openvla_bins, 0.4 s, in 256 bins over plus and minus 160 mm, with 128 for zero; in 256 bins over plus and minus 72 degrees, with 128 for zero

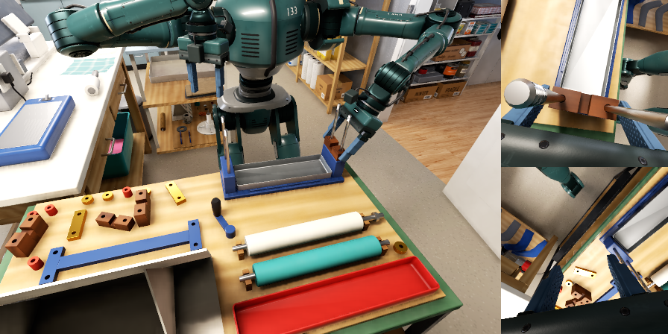R -111 -198 685, -2 80 60, 92 24 -29, 62. L 234 -59 737, -48 72 49, -20 -64 74, 94. Base. Camera 548, -1 -75 -66

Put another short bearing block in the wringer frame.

97 163 121 123 176 179 87 128 97 102 128 140 134 219 128 128 128
